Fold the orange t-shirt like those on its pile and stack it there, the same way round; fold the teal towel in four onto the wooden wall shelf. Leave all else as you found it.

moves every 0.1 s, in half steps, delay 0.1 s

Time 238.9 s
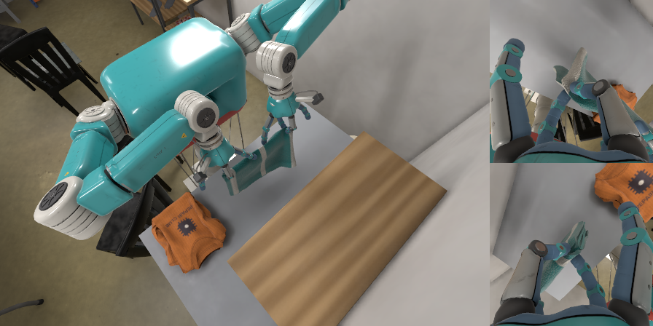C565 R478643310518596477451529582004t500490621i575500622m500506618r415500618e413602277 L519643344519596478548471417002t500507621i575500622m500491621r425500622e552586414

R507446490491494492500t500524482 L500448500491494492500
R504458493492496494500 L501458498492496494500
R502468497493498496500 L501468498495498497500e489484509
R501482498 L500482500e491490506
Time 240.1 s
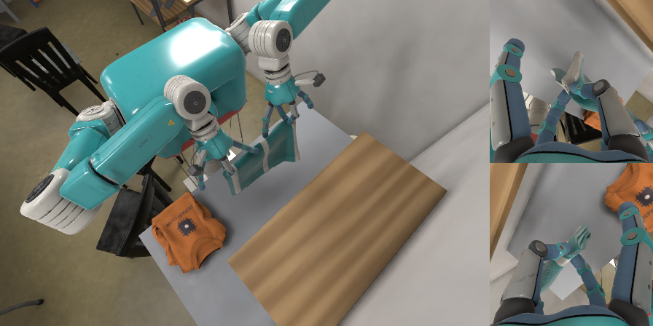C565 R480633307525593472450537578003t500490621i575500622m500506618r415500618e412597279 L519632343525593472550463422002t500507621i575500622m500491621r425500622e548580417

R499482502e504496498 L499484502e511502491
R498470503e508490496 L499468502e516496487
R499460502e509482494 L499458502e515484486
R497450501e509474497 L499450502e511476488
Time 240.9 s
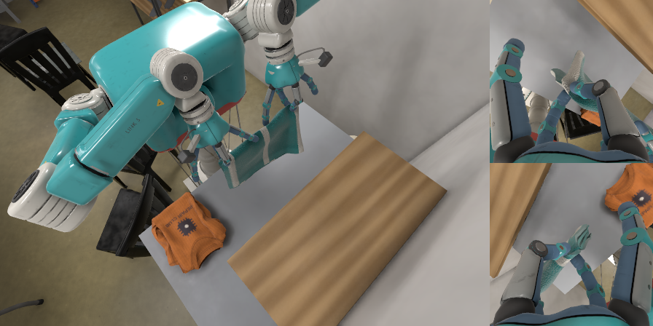C565 R480617308525593472450537578003t500490621i575500622m500506618r415500618e414589278 L519617343525593472550463422002t500507621i575500622m500491621r425500622e552574414

R497456501e504466498 L499456502e504468493
R499454502e504464501 L499454502e504468493
R499454502e504466501 L499456502e506470492
R499458502e504468498 L499458502e506470492
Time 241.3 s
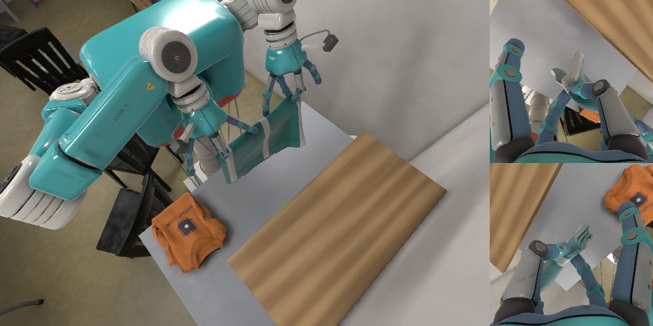C565 R480607308525593472450537578003t500490621i575500622m500506618r415500618e415580278 L519607343525593472550463422002t500507621i575500622m500491621r425500622e554565412

R499458502e504466498 L499456502e506470492
R499454502e506464499 L499454502e506470492
R499454502e506466499 L499456504e506472492
R499464502e505472496 L498464503e507474490
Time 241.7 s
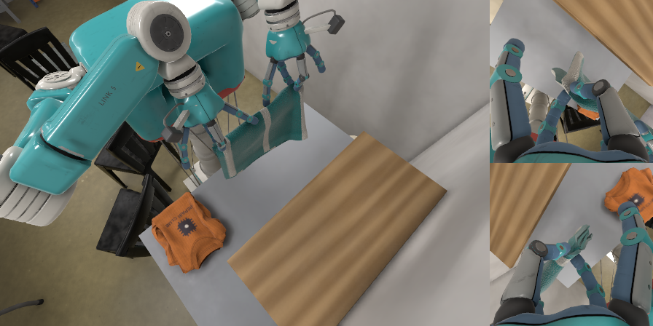C565 R480598308525593472450537578003t500490621i575500622m500506618r415500618e416572277 L519598343525593472550463422002t500507621i575500622m500491621r425500622e555559411

R497476501e505482496 L499476502e508486488
Re504496498 L500488500501498498500e506500492
R499496502 L499496502
L499496502500500500500
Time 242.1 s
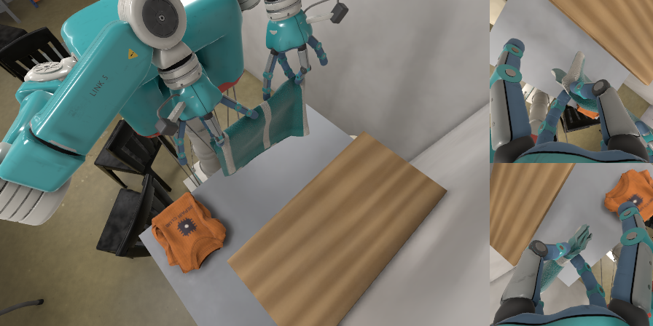C565 R480595307525593472450537578003t500490621i575500622m500506618r415500618e417570277 L519595343525593473550463422002t500507621i575500622m500491621r425500622e556557409

hold
hold
hold
hold
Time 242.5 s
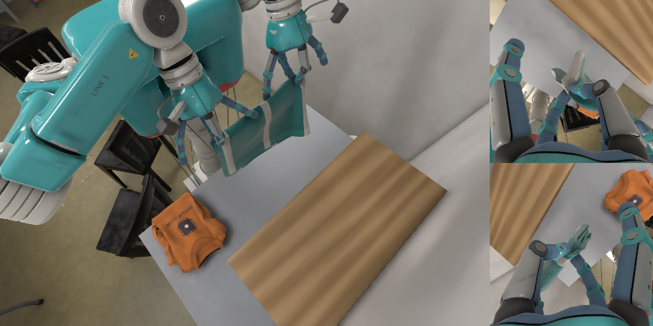C565 R480595308525593472450537578003t500490621i575500622m500506618r415500618e417571277 L519595343525593472550463422002t500507621i575500622m500491621r425500622e556558409

hold
hold
hold
hold
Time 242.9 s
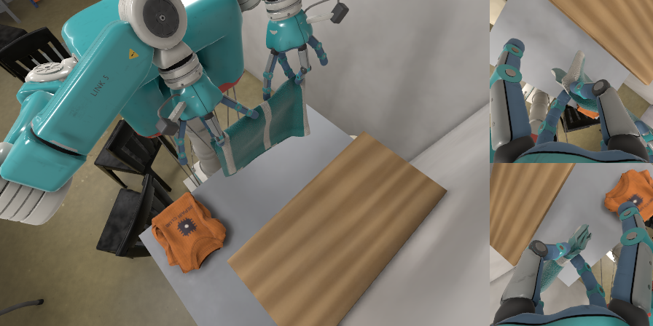C565 R480595307525593472450537578003t500490621i575500622m500506618r415500618e417571277 L520595343525593472550463422002t500507621i575500622m500491621r425500622e556558409

hold
hold
hold
hold
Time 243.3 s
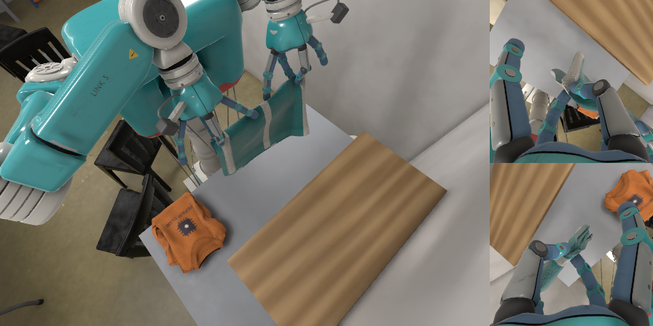C565 R480595307525593472450537578003t500490621i575500622m500506618r415500618e417571277 L520595343525593472550463422002t500507621i575500622m500491621r425500622e556558409

hold
hold
hold
hold
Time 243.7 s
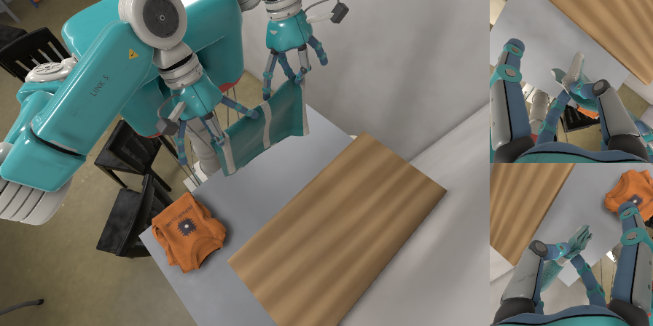C565 R480595307525593472450537578003t500490621i575500622m500506618r415500618e417571277 L519595343525593472550463422002t500507621i575500622m500491621r425500622e556558409

hold
hold
hold
hold
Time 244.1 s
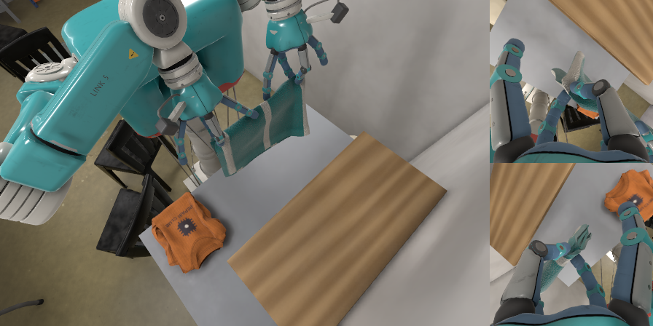C565 R480595307525593472450537578003t500490621i575500622m500506618r415500618e417571277 L519595343525593472550463422002t500507621i575500622m500491621r425500622e556558409

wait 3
R506498495498500499500 L506498495498500499500
R515498486e494490501 L516498487497500498500
R525498478498500496500e491480503 L526498479496498495500
R532496471495500494500e489476505 L532496471495498494500
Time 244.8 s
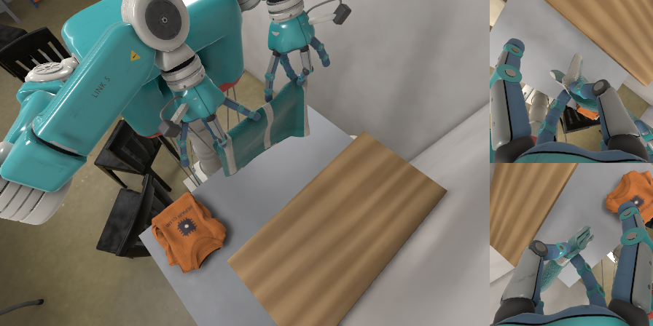C565 R483595305525592472450538578003t500490621i575500622m500506618r415500618e416569277 L522595341526592471550462422002t500507621i575500622m500492621r425500622e556558409

R535496466495500494500e490472508 L535498466493500496500
R538496463495500494500e492470509 L539498464493500496500
R540496462493500493500e500484507 L542498463495500494500
R541496460493500493500e509500504 L542498463493500493500
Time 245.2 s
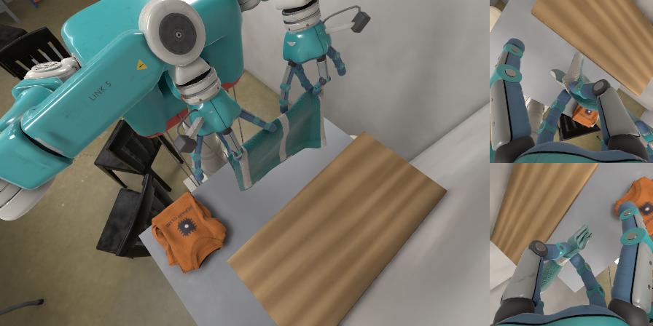C565 R491595297529590468452543577003t500489621i575500622m500506618r415500618e415563279 L530595333529590468548457424002t500507621i575500622m500492621r425500622e557560407

R540498462495498494500e512506503 L540498462493500493500
R540498462493498496500 L540498462495498494500
R539498461493500496500 L540498462493498496500
R539498461495500494500 L540498462493500496500
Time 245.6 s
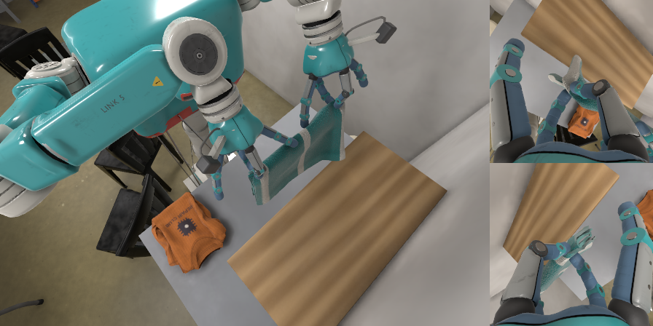C565 R500595288533587464453548574003t500489621i575500622m500506618r415500618e419565280 L539595324533587464547452426002t500507621i575500622m500492621r425500622e557563404

R539500461495500494500t500525481 L540498462495500494500
R539498461495500494500 L540498462495500494500
R539498461495500494500 L540500462495500494500
R539500461493500496500 L540500462493500496500
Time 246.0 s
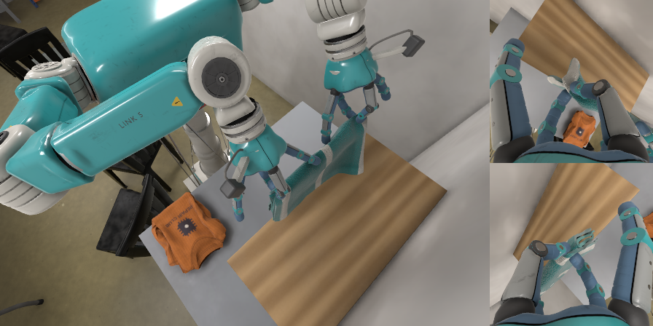C565 R508595280536585461455552573003t500489621i575500622m500505618r415500618e422567281 L547595316536585461545448427002t500507621i575500622m500492621r425500622e557564402

R538500463493500496500 L540500462493500496500
R539500461496500495500 L540498462495500494500
R539500461496498495500 L539500461495500494500
R539500461493498496500 L539502461493500496500
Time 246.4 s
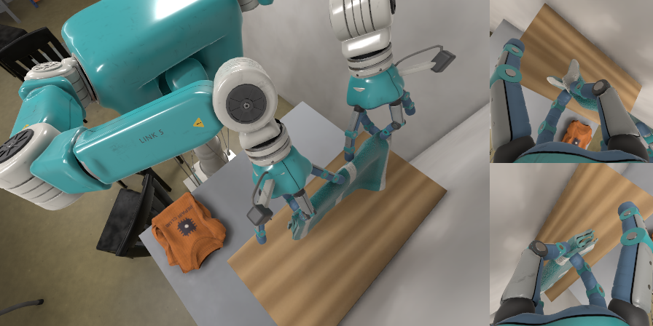C565 R517596272538582458457556571003t500489621i575500622m500505618r415500618e427569283 L556596307538582458543444430002t500507621i575500622m500492621r425500622e556567398

R539500461493500496500 L540502462495500497500
R539502461496500495500 L541500460496498495500
R540504459496500495500 L540502459495498494500
R538506458496500495500 L539506461495500494500
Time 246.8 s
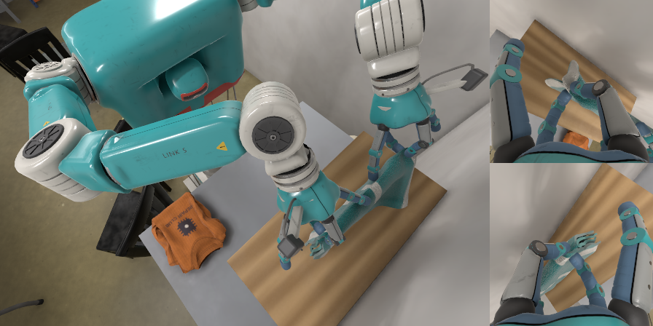C565 R526597262541580455458560569003t500489622i575500622m500505618r415500618e433571287 L565597298541580455542440431002t500507621i575500622m500492621r425500622e553570392

R538508463495500494500 L539510464495500497500
R534512468 L536514469495500497500
R526522472495500497500m500473476 L528524473496500495500
R520530477 L520530477
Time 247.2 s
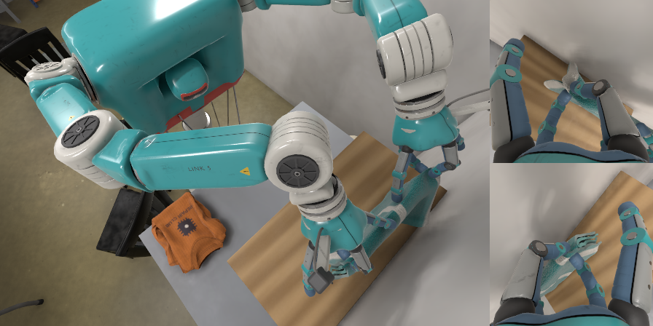C565 R535600253543577453461563567003t500489622i575500622m500505618r415500618e443576294 L574600288543577452540436434002t500507621i575500622m500492620r425500622e550574385

R511530483497500498500 L513530485
R506524492 L507524493498500499500
R502510497 L503510499
hold
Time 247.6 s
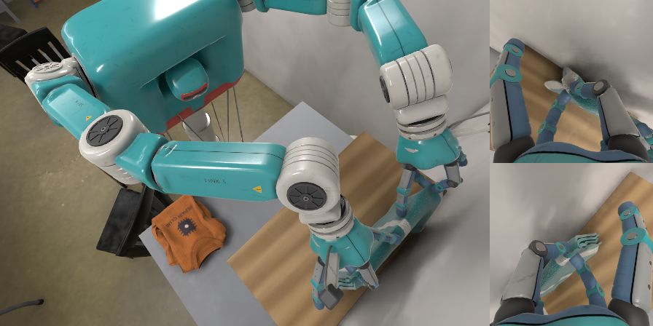C565 R537606250544576452461565566003t500489622i575500622m500505618r415500618e445579295 L576607285544576452539436434002t500507621i575500622m500492620r425500622e549577383

R498496503
hold
hold
L499498502
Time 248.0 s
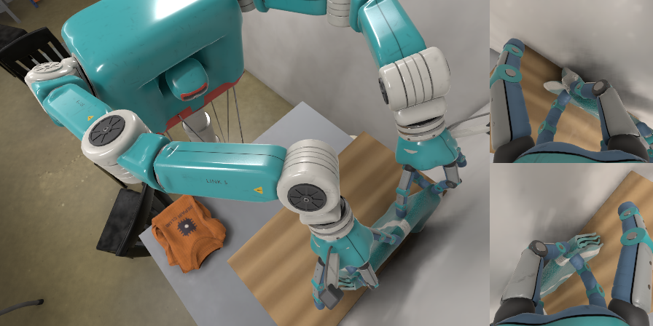C565 R538607250544576452461565566003t500489622i575500622m500505618r415500618e446580296 L576607285544576452539435434002t500507621i575500622m500492620r425500622e549577383

R495502504 L497502505
R493506507 L493508507498498499500
R488512511 L489512512
R484516516 L487516515
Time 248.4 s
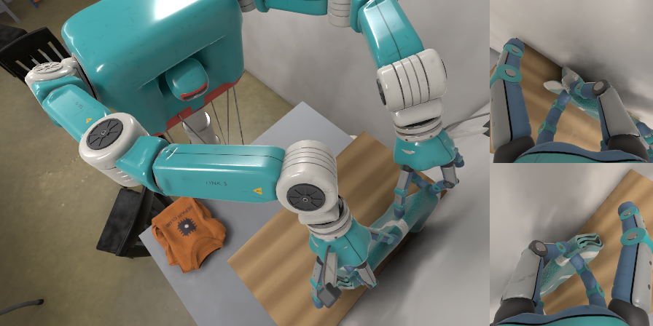C565 R537608250544576452461565566003t500489622i575500622m500505618r415500618e444580294 L576608285544575452539435435002t500507621i575500622m500492620r425500622e550578383

R482518519 L482516519
R478516521 L480516523
R477512523 L479514524
R476512525 L478512526502500501500
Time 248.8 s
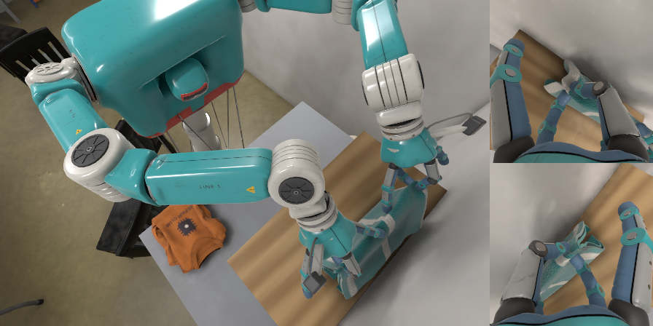C565 R533613254544576452461565566003t500489622i575500622m500505618r415500618e437582286 L572613289545575451539435435002t500507621i575500622m500492620r425500622e554579388

R476512525 L476510525
R477510523 L476510525502500501500
R477510523502500501500 L476512525
R476512525 L478512526502500501500
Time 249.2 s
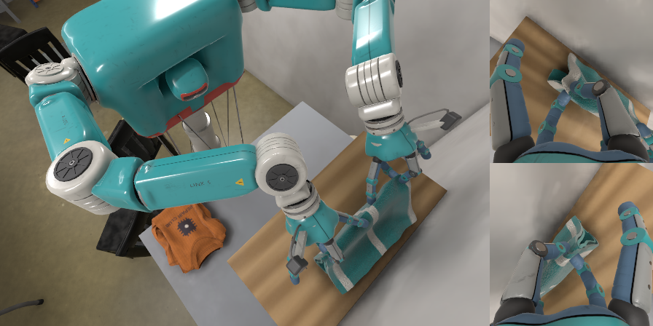C565 R529615259544576452461565566003t500489622i575500622m500505618r415500618e434582283 L568615294544576452539436434002t500507621i575500622m500492620r425500622e556579391

R477514523502498504500 L479514524502500504500
R478516521 L480516523
R479518520503500502500 L481518521503500502500
R481518521e487500491 L481520521503500502500
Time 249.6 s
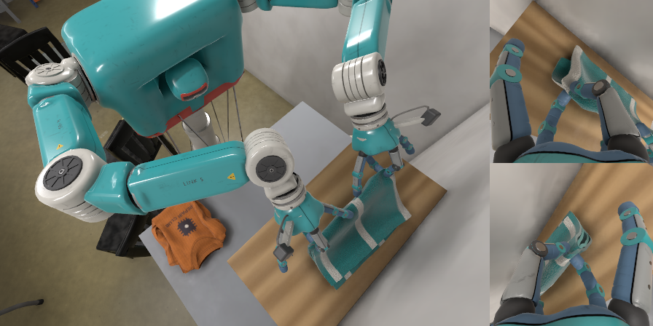C565 R524620264543577454460563567003t500489622i575500622m500505618r415500618e429584280 L563620299543577453540437433002t500507621i575500622m500492620r425500622e559580395

R481520521502500504500 L481520521503500502500
R482520519502500504500 L481520521503500502500
R482522519503500502500 L484522520e504500508
R483522518503500502500 L483524518502500504500
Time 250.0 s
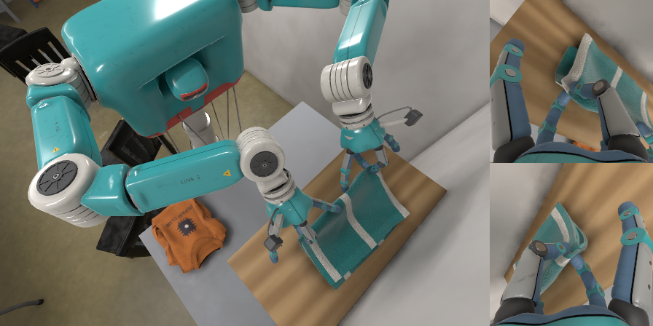C565 R521625268541579455459560568003t500489622i575500622m500505618r415500618e427585278 L559625303541579455541440432002t500507621i575500622m500492620r425500622e560581397

R483522518 L483522518
R483524518502500504500 L485524519503498502500
R484524516 L487524515
R487522513502500501500 L487522513502500501500
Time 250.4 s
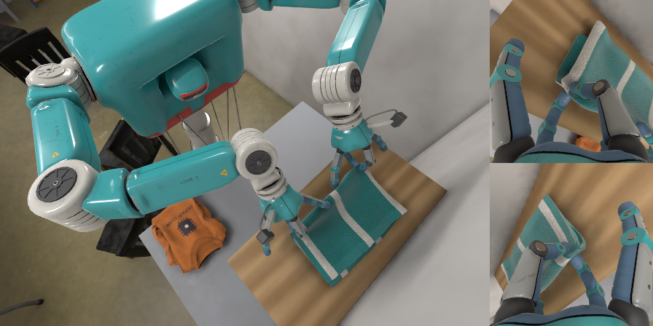C565 R518630271540581456458558569003t500489622i575500622m500505618r415500618e426586277 L557630307540580456542441431002t500507621i575500622m500492621r425500622e561582398

R489516509502500501500 L488516511
R493510507 L493510510502500501500
R496504507 L497504505
R498500503 L498500503
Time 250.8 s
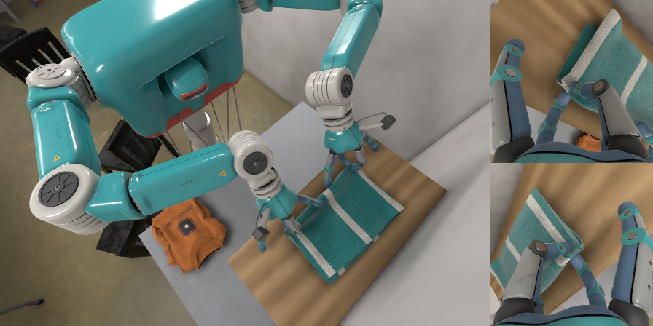C565 R516634273539582457457557570003t500489622i575500622m500505618r415500618e425588277 L555634309539581457543443430002t500507621i575500622m500492621r425500622e561584398

hold
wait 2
Rt500525481m500473476 Lt500476481m500532470
Rt500517488i506500497m500482486r497500498 Lt500485488i506500498m500523481r495500498
Rt500500497i512500494m500502499r496500497 Lt500503498i514500492m500502496r489500494
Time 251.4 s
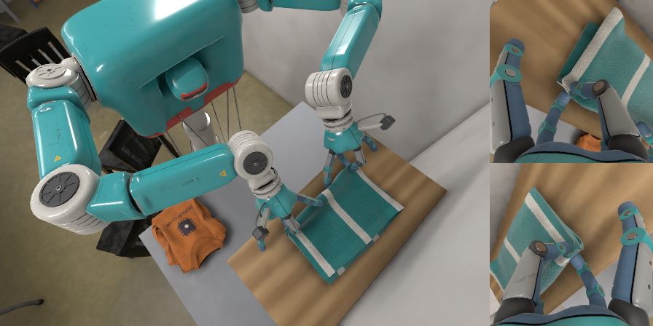C565 R516634273539582457457557570003t500489622i576500621m500505618r415500617e425589277 L554635309539581457543443430002t500507621i577500621m500492621r424500621e561584398

Rt500487501i516500491m500518505r491500493 Lt500517502i515500491m500485502r485500491
Rt500486502m500522506 Lt500519503m500481503
Rt500486502i509500493m500521505 Lt500516503i510500492m500482504r491500494
R498496503t500495501m500509502r495500495 Lt500506501m500492502r494500495
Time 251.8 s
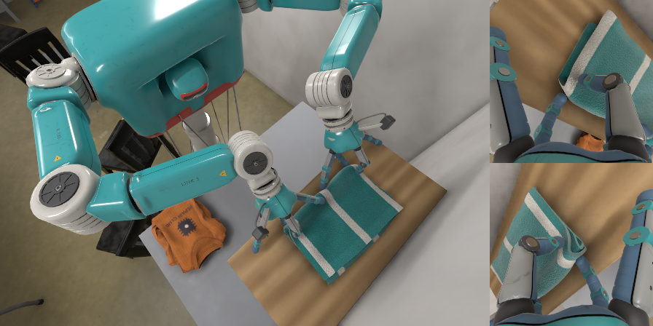C565 R516634273539582457457557570037t500474623i592500612m500524623r407500612e425588277 L555634309540581458543443430036t500526623i592500612m500476623r409500613e561584398

Rm500502500r497500497 Lt500501500r495500496
Rt500502500i503500497r497500497 Lt500498500r496500497
Rr498500498 Lm500501500
Ri503500497m500499500r498500498 L498496503
R498496503 L498494503
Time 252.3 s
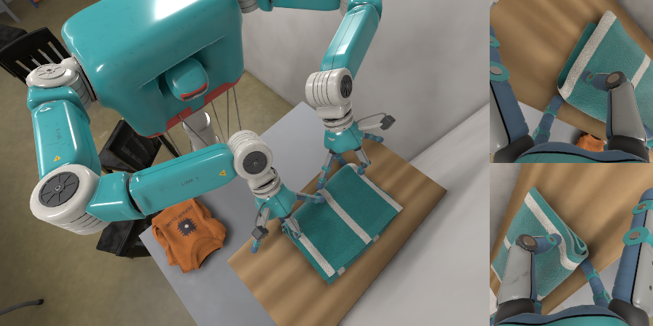C565 R516634273539582457457557570039t500474623i592500612m500527623r407500612e425588277 L555634309539581458543443430038t500526623i596500608m500474623r403500608e561584398

Rr498500498
Rr498500498
Rr496500496 L498496503
R498496503
R498494503
L496496502
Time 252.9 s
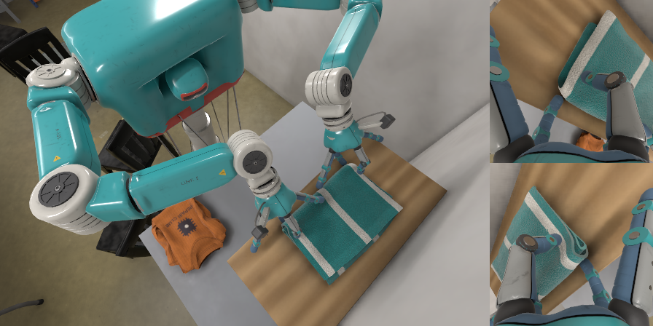C565 R516634274539582457457557570038t500474623i592500612m500526623r408500612e425588277 L554634309539581458543443430037t500525623i596500608m500475623r403500608e562584399

hold
hold
L499496502
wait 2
R489486509 L492484512
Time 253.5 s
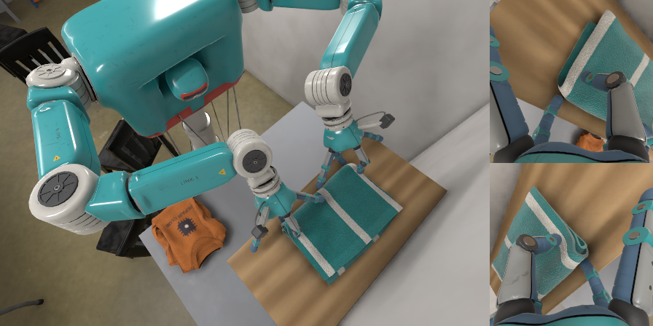C565 R515634274539582457457557570038t500474623i592500612m500526623r408500612e425588277 L554634309539581457543443430037t500525623i596500608m500475623r403500608e561584399

R480474518 L484474520
R475468522 L480468525
R475468522 L480470525
R475468519 L481470524
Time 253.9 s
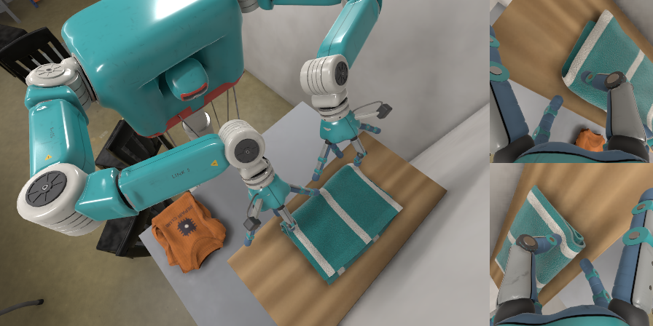C565 R512629277539582457457557570038t500474623i592500612m500526623r408500612e423586276 L551629313539581457543443430037t500525623i596500608m500475623r403500608e562581401

R476470518 L483470525
R473472518 L482470526
R474472521 L484470528
R473470518 L483472529
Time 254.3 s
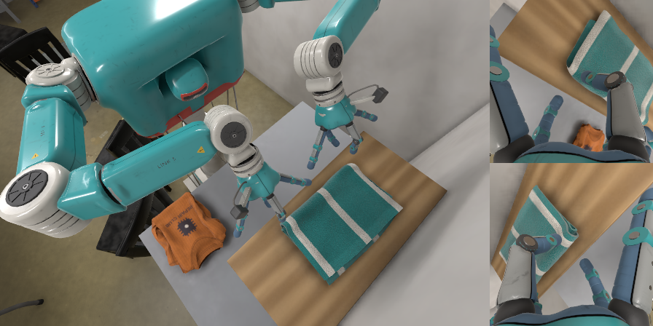C565 R507624281539582457457557570038t500474623i592500612m500526623r408500612e420582275 L548623318540581457543443430037t500525623i596500608m500475623r403500608e563578404

R474472516 L485474529
R483482510 L490482518
hold
hold
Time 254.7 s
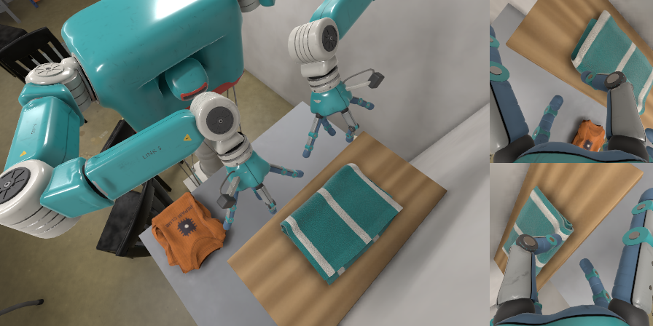C565 R503619283539582457457557570038t500474623i592500612m500526623r408500612e417579274 L546619323540581457543443430037t500525623i596500608m500475623r403500608e563575407

hold
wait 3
R498498503
hold
hold
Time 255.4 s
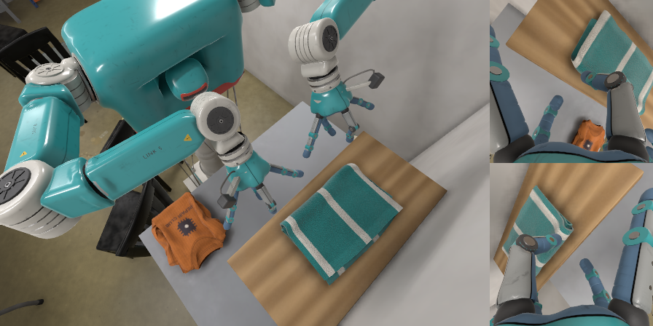C565 R503620284539582457457557570038t500474623i592500612m500526623r408500612e417579274 L546619322540581458543443430037t500525623i596500608m500475623r403500608e563575407

R499496502
R498494503t500496500m500504500 L498496503t500504500m500497500
R488488511t500488500m500512500 L491488513t500512500m500488500
R476480518t500480500m500520500 L485478526499500502500t500520500m500480500
R469474520t500475500m500525500 L480474533t500524500m500475500
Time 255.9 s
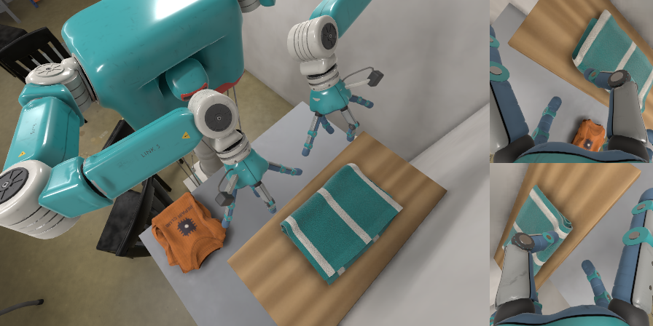C565 R501618285539582458457557570053t500466624i592500612m500533623r408500612e417579274 L545618324539581458543443430052t500533624i596500608m500468624r403500608e563575408

R469474520t500474500m500527500 L478476533t500526499m500473499
R469476520t500474499m500528499 L480478533t500527499m500472499
R470478519t500483500m500520499 L481478531t500520499m500479499e498480518
R471478521t500492500 L481478531
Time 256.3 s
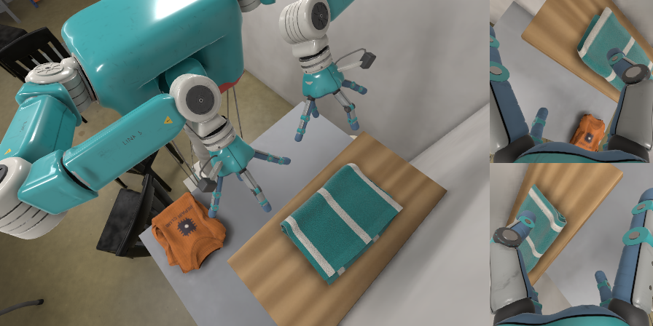C565 R495613289539582457457557570119t500433624i592500612m500566624r408500612e413576274 L541614331539582457543443430118t500567624i596500608m500435624r403500608e563572412

R470480523t500496500 L479480531
R468480522m500501500 L479480534
R468482522 L480482533t500499500
R470482523 L480484533
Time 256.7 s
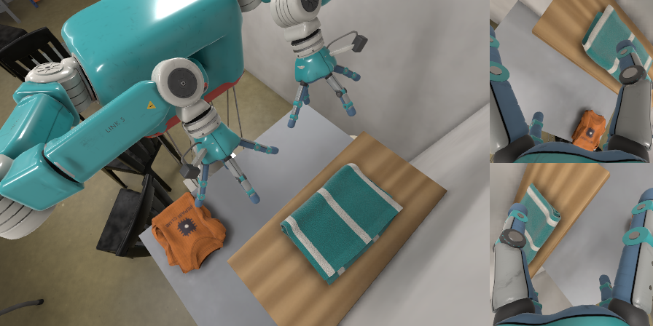C565 R489610293539582458457557570126t500427624i592500612m500573623r408500612e410573273 L537610338539581457543443430126t500573623i596500608m500428623r403500608e563568416

R470482523 L479482534
R467482524 L479482534
R467484524 L478484533
R467486524 L479486534
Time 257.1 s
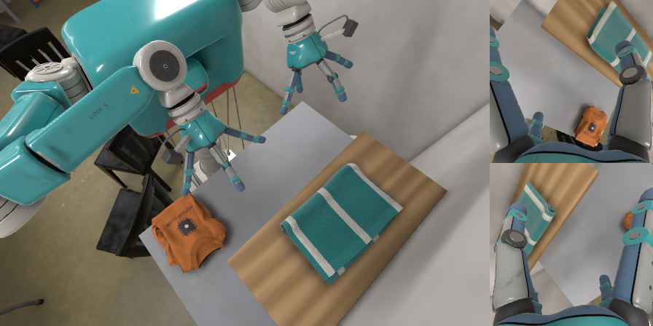C565 R482606299539582458457557570126t500427624i592500612m500573623r408500612e407570274 L533606345539581457543443431126t500572623i596500608m500428623r403500608e563565420

R470488523 L480488533
R483490515 L487490520
R493494507 L494494508
hold
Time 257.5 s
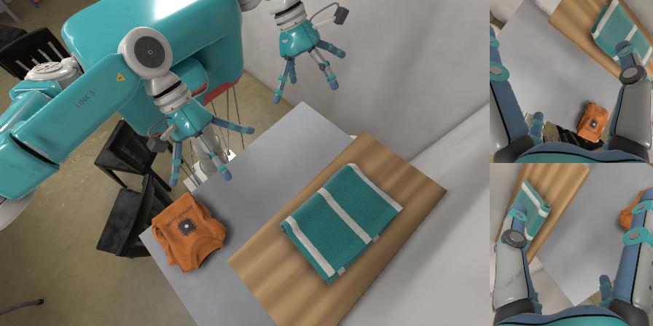C565 R477605302539582458457557570126t500427624i592500612m500573623r408500612e406568274 L530605350539581457543443430126t500572623i596500608m500428623r403500608e562564422

hold
hold
R499498502
hold
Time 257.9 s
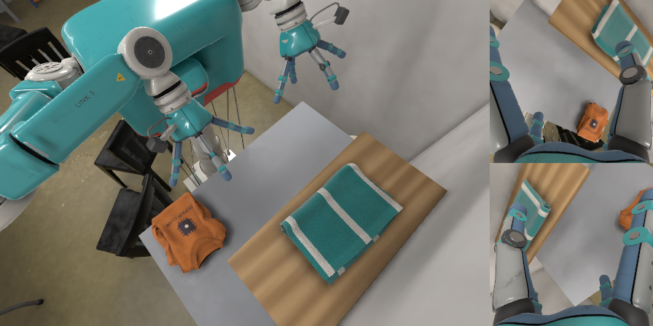C565 R478605302539582458457557570126t500427624i592500612m500573623r408500612e406568274 L530605350539581457543443430126t500572623i596500608m500428623r403500608e562564422

hold
hold
L499498502
hold
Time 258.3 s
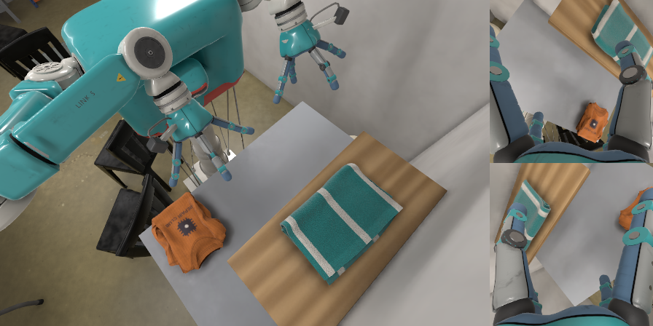C565 R478605301539582458457557570126t500427624i592500612m500573623r408500612e406568274 L530605350539582457543443430126t500572623i596500608m500428623r403500608e562564422

hold
